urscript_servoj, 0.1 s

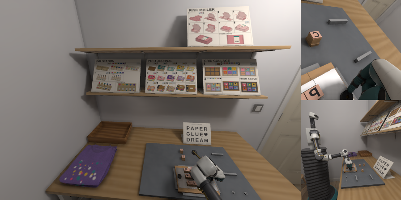R joints 1 30 94 -8 -90 84, 374 -507 57, 0 -1 -100, 12 -99 1, 7, tips 15 32 124, 15 64 125, 7 45 63, -10 42 56, -22 41 51. Torso joints 456. Base. Camera 80 -30 757, 90 -24 -37, -26 -96 0
servoj([0.0119, 0.5180, 1.6348, -0.1396, -1.5711, 1.4583])
rq_move(236)
set_thumb([0.015, 0.032, 0.124])
set_index([0.015, 0.064, 0.125])
set_middle([0.007, 0.045, 0.063])
set_ring([-0.010, 0.042, 0.056])
set_little([-0.022, 0.041, 0.051])
set_torso([0.456])
set_base([0.000, 0.000, 0.0000])

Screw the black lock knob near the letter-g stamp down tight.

servoj([0.0033, 0.5210, 1.6444, -0.1411, -1.5647, 1.4547])
set_thumb([0.015, 0.030, 0.124])
set_index([0.015, 0.066, 0.125])
set_little([-0.021, 0.041, 0.051])
set_base([0.000, 0.000, 0.0002])
